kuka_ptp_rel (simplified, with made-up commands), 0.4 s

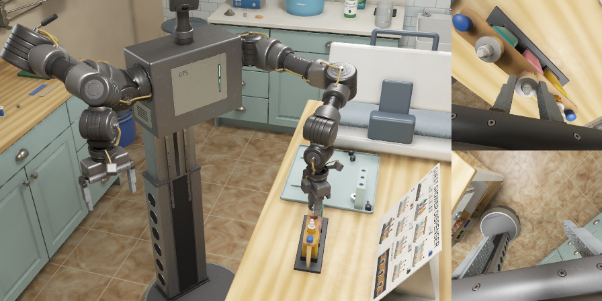R joints -19 132 16 113 -65 33 134, 418 -476 408, 0 0 -100, 0 -100 0, 110. L joints 88 15 -103 84 -76 0 48, 553 133 151, 0 0 -100, 94 -35 0, 33. Torso joints 925. Base. Camera 1488 -884 1230, -69 50 -53, 60 80 -3

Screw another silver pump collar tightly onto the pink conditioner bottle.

L: PTP_REL {A1 -2.29, A2 -0.09, A3 4.20, A4 -1.42, A5 -3.43, A6 -2.46, A7 26.02}
L: GRIP(22.0)
